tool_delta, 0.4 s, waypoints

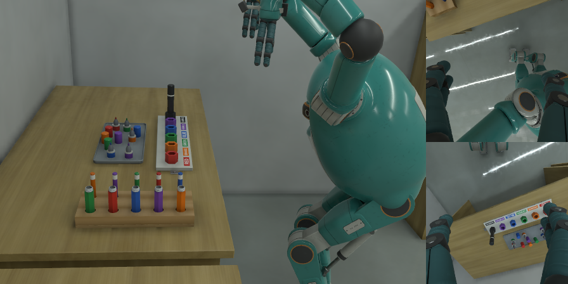R 141 273 1524, 0 100 0, -24 0 -97, 126, tips 0 -75 146, 12 74 147, -12 74 147. L 156 283 1227, 0 100 0, 25 0 97, 126, tips 0 75 145, 12 -74 147, -12 -74 147. Base. Camera 653, 2 40 91, 100 -5 0

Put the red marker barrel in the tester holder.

R500500500 L500500500 B510520512
